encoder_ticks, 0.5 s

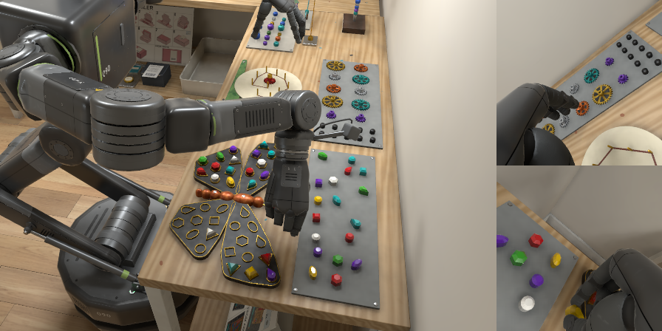R joints 111 32 -115 85 -104 99 -44, 568 -279 837, 1 0 -100, 9 -100 0, 3, tips 15 33 124, 16 58 126, 7 44 67, -10 41 59, -22 40 54. L joints 85 60 -53 130 66 -98 60, 449 231 961, 0 0 -100, -100 0 0, 96, tips 15 12 123, 21 -106 124, 4 -106 125, -13 -107 122, -28 -104 102. Torso joints 191. Base. Camera 583 -776 1467, -15 71 -69, 98 20 0
3315,2416,736,3020,868,3173,1547,3,15,33,124,16,58,126,7,44,67,-10,41,59,-22,40,54,3012,2726,1448,3523,2802,936,2734,96,15,12,123,21,-106,124,4,-106,125,-13,-107,122,-28,-104,102,191,0,0,2048

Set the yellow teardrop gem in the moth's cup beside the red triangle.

3319,2402,691,2927,1127,3270,1914,0,16,41,123,17,51,124,7,44,67,-10,41,59,-21,40,54,3010,2727,1447,3524,2801,938,2734,96,15,12,123,21,-106,124,4,-106,125,-13,-107,122,-28,-104,102,192,0,0,2048
